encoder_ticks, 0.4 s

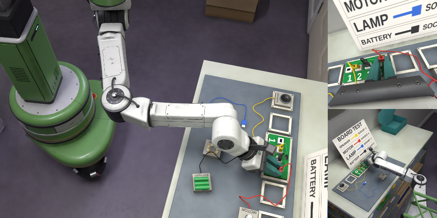R joints 82 85 -83 83 76 -46 -166, 921 -479 70, 77 -10 -63, -16 -99 -4, 15. Torso joints 211. Camera 652 -948 1075, -8 54 -84, 99 13 -2
2975,3021,1107,2992,2910,1520,162,15,211

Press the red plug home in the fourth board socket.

2982,3019,1099,3031,2882,1517,177,0,211
